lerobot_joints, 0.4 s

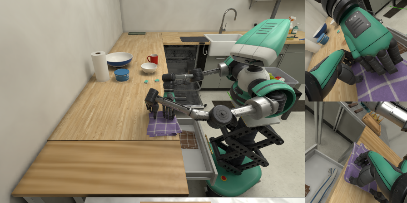R joints 85 2 -57 64 82 -81 -37, 549 124 930, -1 -1 -100, -2 100 -1, 48, tips 15 16 124, 21 78 125, 4 78 125, -13 78 121, -27 81 109. L joints 91 21 -56 45 96 -90 -66, 648 124 932, 0 0 -100, -2 100 0, 48, tips 15 -15 125, 21 -79 126, 4 -79 125, -13 -78 122, -28 -81 109. Torso joints 184. Base. Camera 634 891 1557, 3 -82 -57, -100 -3 -1
{"right_j1.pos": 84.9, "right_j2.pos": 2.2, "right_j3.pos": -56.6, "right_j4.pos": 64.2, "right_j5.pos": 82.0, "right_j6.pos": -81.4, "right_j7.pos": -37.4, "right_grip.pos": 50, "right_thumb_x.pos": 14.7, "right_thumb_y.pos": 15.5, "right_thumb_z.pos": 124.1, "right_index_x.pos": 20.9, "right_index_y.pos": 78.5, "right_index_z.pos": 125.3, "right_middle_x.pos": 3.7, "right_middle_y.pos": 78.3, "right_middle_z.pos": 125.0, "right_ring_x.pos": -12.6, "right_ring_y.pos": 78.4, "right_ring_z.pos": 121.4, "right_little_x.pos": -27.3, "right_little_y.pos": 80.9, "right_little_z.pos": 109.3, "left_j1.pos": 91.4, "left_j2.pos": 21.1, "left_j3.pos": -56.0, "left_j4.pos": 45.4, "left_j5.pos": 96.2, "left_j6.pos": -90.1, "left_j7.pos": -66.5, "left_grip.pos": 50, "left_thumb_x.pos": 14.9, "left_thumb_y.pos": -15.4, "left_thumb_z.pos": 124.8, "left_index_x.pos": 21.2, "left_index_y.pos": -78.8, "left_index_z.pos": 125.9, "left_middle_x.pos": 4.0, "left_middle_y.pos": -78.9, "left_middle_z.pos": 125.4, "left_ring_x.pos": -12.8, "left_ring_y.pos": -78.5, "left_ring_z.pos": 121.5, "left_little_x.pos": -27.6, "left_little_y.pos": -80.8, "left_little_z.pos": 109.2, "t1.pos": 184.2, "forward.pos": 0.0, "left.pos": 0.0, "turn_left.pos": 0.0}

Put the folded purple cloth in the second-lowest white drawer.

{"right_j1.pos": 84.5, "right_j2.pos": 2.2, "right_j3.pos": -56.7, "right_j4.pos": 64.2, "right_j5.pos": 81.8, "right_j6.pos": -81.0, "right_j7.pos": -37.7, "right_grip.pos": 50, "right_thumb_x.pos": 14.4, "right_thumb_y.pos": 16.1, "right_thumb_z.pos": 124.0, "right_index_x.pos": 21.0, "right_index_y.pos": 78.6, "right_index_z.pos": 125.3, "right_middle_x.pos": 4.2, "right_middle_y.pos": 78.7, "right_middle_z.pos": 125.6, "right_ring_x.pos": -12.5, "right_ring_y.pos": 78.6, "right_ring_z.pos": 121.4, "right_little_x.pos": -27.4, "right_little_y.pos": 80.2, "right_little_z.pos": 109.2, "left_j1.pos": 90.9, "left_j2.pos": 21.2, "left_j3.pos": -56.0, "left_j4.pos": 45.4, "left_j5.pos": 96.1, "left_j6.pos": -89.8, "left_j7.pos": -66.8, "left_grip.pos": 50, "left_thumb_x.pos": 14.8, "left_thumb_y.pos": -15.6, "left_thumb_z.pos": 124.8, "left_index_x.pos": 21.2, "left_index_y.pos": -78.4, "left_index_z.pos": 125.9, "left_middle_x.pos": 4.0, "left_middle_y.pos": -78.5, "left_middle_z.pos": 125.4, "left_ring_x.pos": -12.5, "left_ring_y.pos": -78.4, "left_ring_z.pos": 121.1, "left_little_x.pos": -27.6, "left_little_y.pos": -80.5, "left_little_z.pos": 109.2, "t1.pos": 184.1, "forward.pos": 0.0, "left.pos": 0.0, "turn_left.pos": 0.0}
